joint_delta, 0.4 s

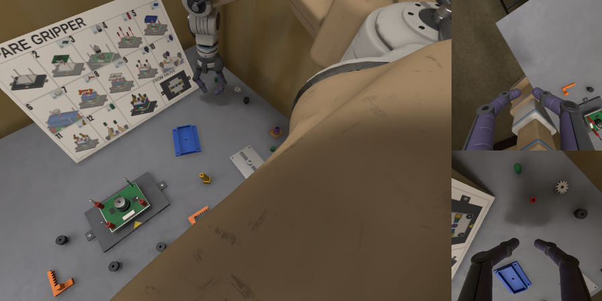R joints 94 48 -125 68 -60 14 -87, 423 -469 80, -1 1 -100, -94 -35 0, 25, tips 0 -21 146, 0 20 146. L joints 127 65 -125 125 -80 11 -75, 302 399 217, 0 0 -100, 75 -66 0, 18, tips 0 18 146, 0 -17 146. Torso joints 515. Base. Head -54 60. Camera 59 -54 618, 29 -41 -87, -81 -59 0

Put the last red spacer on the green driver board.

R436445439247547637363499t500501500i500500500 L500500500500499501500500t500499500i500500500 E501500
